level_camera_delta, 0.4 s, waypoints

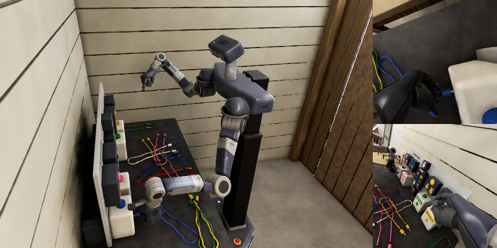R -233 681 1603, -4 94 -34, -60 -30 -74, 0, tips 33 78 94, 29 110 121, 6 41 64, -10 38 59, -22 37 54. L -168 949 810, -47 63 62, -40 -78 49, 1, tips 16 -43 121, 23 -59 124, 6 -58 123, -10 -40 65, -21 -40 59. Base. Camera 1014, 1 51 86, 100 -2 0

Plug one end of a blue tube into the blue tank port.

R500500500t500500501i500500500m500500500r500500500l500500500 L496502501500500500516t499511504i501497501m500493504r500500501l500500501 B500500499
